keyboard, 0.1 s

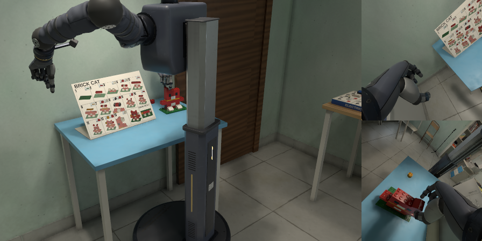R -89 572 1888, 0 100 0, 55 0 -83, 25, tips 16 20 124, 16 74 125, 6 44 65, -10 43 57, -22 42 52. L -499 348 1162, 0 100 0, 58 0 -81, 31, tips 15 -15 124, 15 -78 125, 6 -43 74, -10 -40 66, -21 -40 59. Base. Camera 722, 0 39 92, 100 1 0

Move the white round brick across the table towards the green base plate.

R> d3 r9 e2 j1 z7 thumb -1 -1 0 middle 0 0 1 ring 0 -1 2
